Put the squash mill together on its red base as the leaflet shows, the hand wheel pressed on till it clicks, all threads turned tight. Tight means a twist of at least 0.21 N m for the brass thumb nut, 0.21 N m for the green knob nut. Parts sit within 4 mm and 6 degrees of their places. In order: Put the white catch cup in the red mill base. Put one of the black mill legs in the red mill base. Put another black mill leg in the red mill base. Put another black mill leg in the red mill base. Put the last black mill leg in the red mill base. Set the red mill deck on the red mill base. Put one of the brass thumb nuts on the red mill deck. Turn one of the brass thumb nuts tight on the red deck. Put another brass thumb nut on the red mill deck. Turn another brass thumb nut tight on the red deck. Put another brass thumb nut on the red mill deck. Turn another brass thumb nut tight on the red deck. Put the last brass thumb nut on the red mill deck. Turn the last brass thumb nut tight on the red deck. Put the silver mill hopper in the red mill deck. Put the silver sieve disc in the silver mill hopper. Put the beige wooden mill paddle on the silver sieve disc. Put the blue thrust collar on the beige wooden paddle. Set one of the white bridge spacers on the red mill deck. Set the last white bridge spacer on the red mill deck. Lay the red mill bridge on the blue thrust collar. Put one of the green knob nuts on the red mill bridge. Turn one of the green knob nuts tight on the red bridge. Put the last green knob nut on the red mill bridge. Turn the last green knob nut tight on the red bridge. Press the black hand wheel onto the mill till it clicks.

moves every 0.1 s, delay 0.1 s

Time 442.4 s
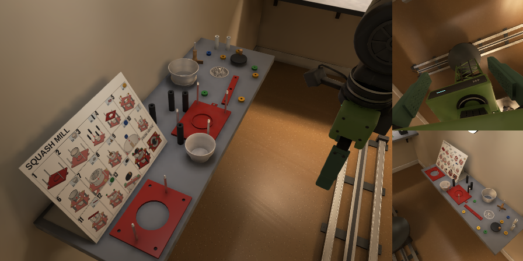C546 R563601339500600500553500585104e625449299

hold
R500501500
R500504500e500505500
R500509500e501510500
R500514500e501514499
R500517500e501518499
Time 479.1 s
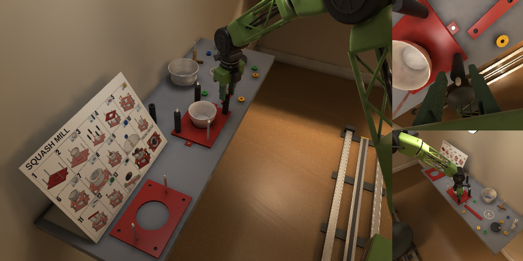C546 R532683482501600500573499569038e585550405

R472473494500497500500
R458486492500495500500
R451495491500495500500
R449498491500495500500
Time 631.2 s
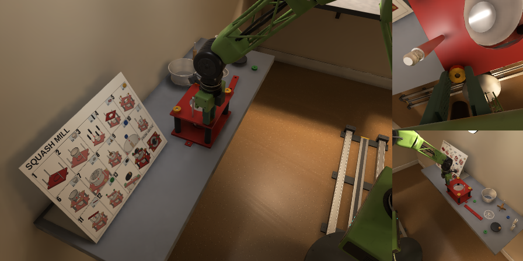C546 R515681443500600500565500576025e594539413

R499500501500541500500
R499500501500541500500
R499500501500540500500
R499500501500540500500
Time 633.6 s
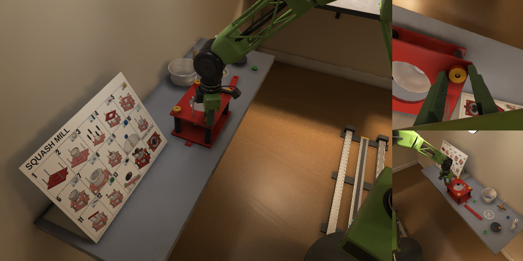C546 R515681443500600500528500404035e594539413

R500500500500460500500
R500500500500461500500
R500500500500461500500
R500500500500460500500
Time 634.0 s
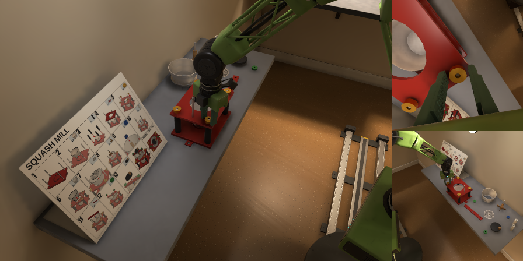C546 R515681443500600500577500437035e594539413

R500500500500460500500
R500500500500461500500
R500500500500461500500
R500500500500460500500
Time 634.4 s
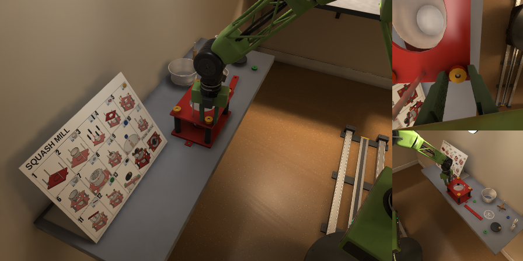C546 R515681443500600500600500492035e594539413

R500500500500460500500
R500500500500461500500
R500500500500461500500
R500500500500460500500
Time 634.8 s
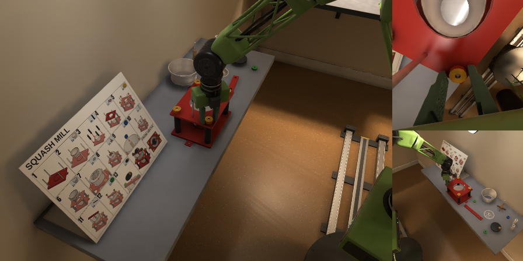C546 R515681443500600500587501550035e594539413

R500500500500460500500
R500500500500461500500
R500500500500461500500
R500500500500460500500
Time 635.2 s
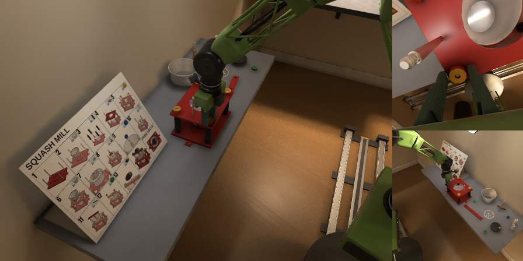C546 R515681443500600499543501590035e593539413

R500500500501460500500
R500500500501461500500
R500500500500461500500
R500500501500461500500
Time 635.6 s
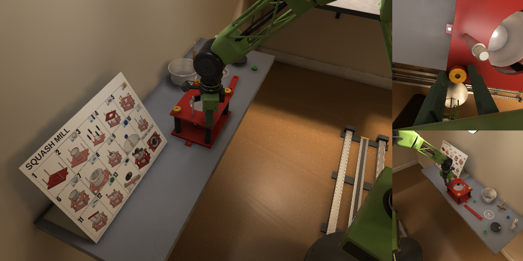C546 R515681443500600500484500599035e593539413

R500500500500460500500
R500500500500463500500
R500500500500478500500
R500500500500494500465
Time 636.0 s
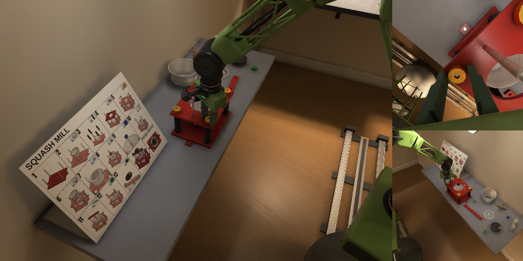C546 R515681443500600500439500579035e593539413

hold
R500500500500504500500
R499499501500517500500
R499499501500530500500
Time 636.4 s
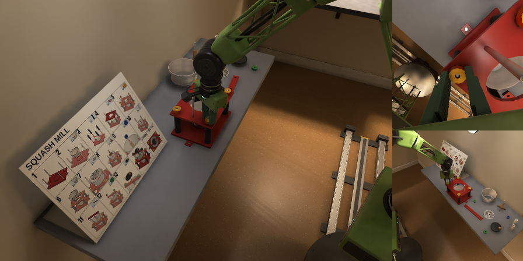C546 R515681443500600500448500585025e593539413

R499499501500537500500
R499499500500540500500
R500499500500540500500
R500499501500540500500
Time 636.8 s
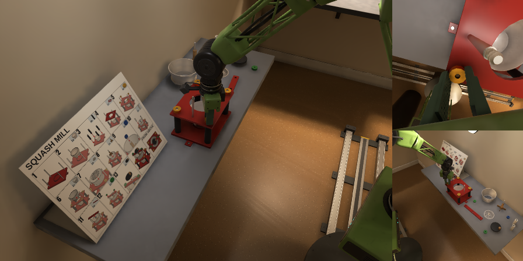C546 R515681443500600500503500600025e593539413

R500499501500540500500
R499499500500540500500
R499499500500540500500
R499499500500540500500
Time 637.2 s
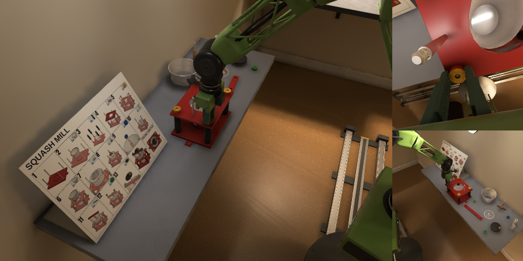C546 R515681443500600500559500581025e593539413

R500499501500540500500
R500499501500540500500
R499499500500540500500
R499499500500540500500
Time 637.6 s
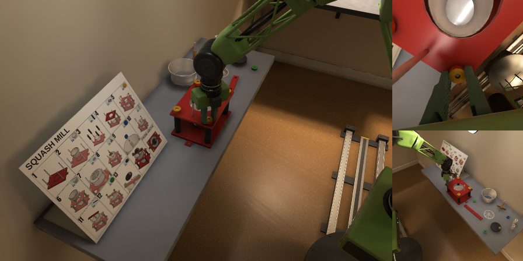C546 R515681443500600500594500533025e593539413

R499499500500540500500
R499499500500540500500
R499499500500540500500
R499499500500538500500
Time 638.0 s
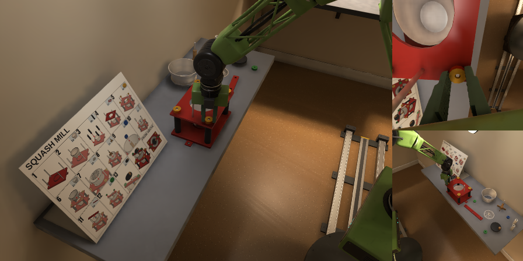C546 R515681443500600500597500475025e593539413

R499499500500525500500
hold
hold
hold
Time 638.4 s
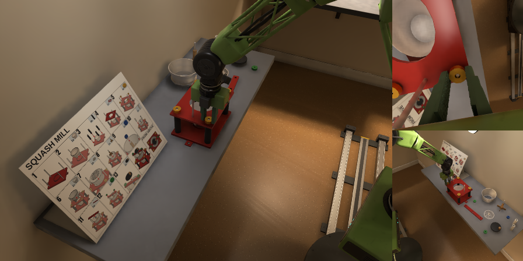C546 R515681443501600500590500456026e593539413

R499500500500502501514
hold
hold
hold
R500494501500500500500
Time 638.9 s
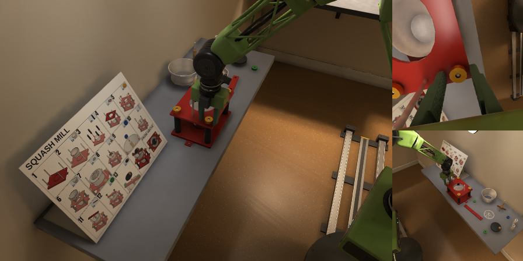C546 R514681443500600500589500454040e593539413

R500485501
R500474508500499501483
R498466520501498502500
R496463531501497502500
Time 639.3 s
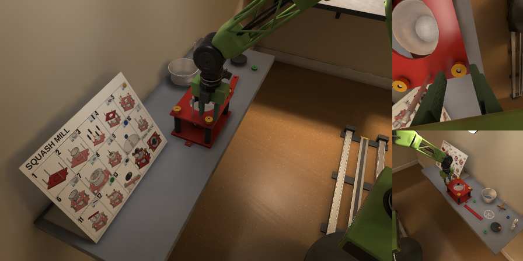C546 R514673446499600500589501455036e599536413

R495464537501496503500
R494469542502495504500
R494472546502495504500
R494479549502495504500
